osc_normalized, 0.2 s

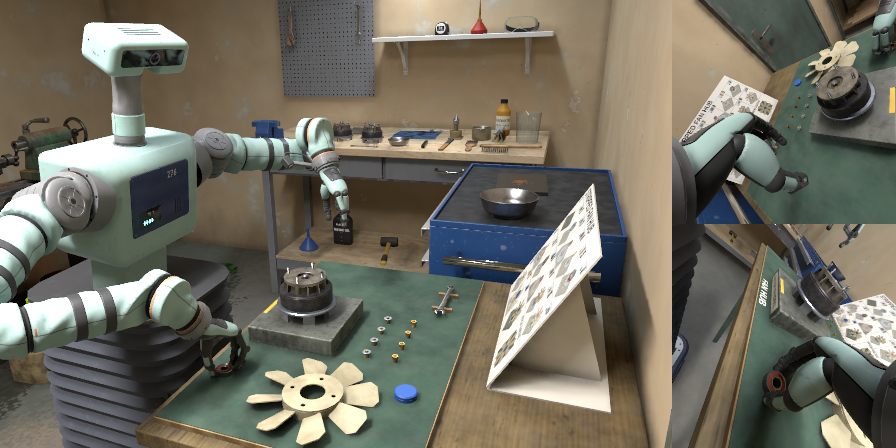R 356 -193 25, 0 0 -100, 50 86 1, 28, tips 13 16 105, 21 55 106, 5 56 105. L 432 172 193, 0 0 -100, -82 58 0, 30, tips 13 -10 104, 12 -68 105, 5 -37 62. Base. Camera 885 -912 583, -37 87 -32, 93 37 -4

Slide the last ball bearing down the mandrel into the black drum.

[0.000, 0.000, 0.000, 0.000, 0.000, 0.000, 0.74, 0.006, 0.074, -0.024, -0.011, -0.028, -0.014, 0.000, -0.035, -0.013, 0.000, 0.000, 0.000, 0.000, 0.000, 0.000, 0.26, 0.000, 0.000, 0.000, 0.000, 0.000, 0.000, 0.000, 0.000, 0.000, 0.000, 0.000, 0.000]
